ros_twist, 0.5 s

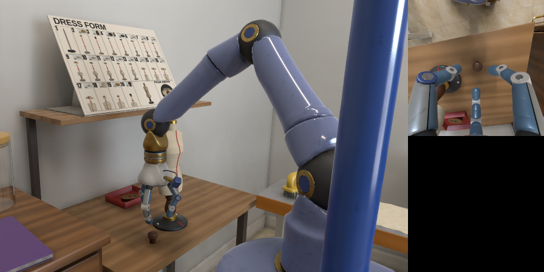R 511 88 86, -1 0 -100, 40 92 0, 54, tips 0 -38 147, 29 17 147, -29 17 147. Base. Camera -236 502 492, 78 -59 -21, -60 -80 4

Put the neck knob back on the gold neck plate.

twist: {linear: {x: 0.003, y: 0.004, z: -0.017}, angular: {x: 0.00, y: 0.00, z: 0.00}}
gripper: {position: 0.050}
thumb: {thumb_x: 0.000, thumb_y: 0.002, thumb_z: 0.000}
index: {index_x: 0.000, index_y: 0.001, index_z: -0.001}
middle: {middle_x: 0.000, middle_y: -0.001, middle_z: -0.001}
cmd_vel: {linear: {x: 0.000, y: 0.000}, angular: {z: 0.000}}
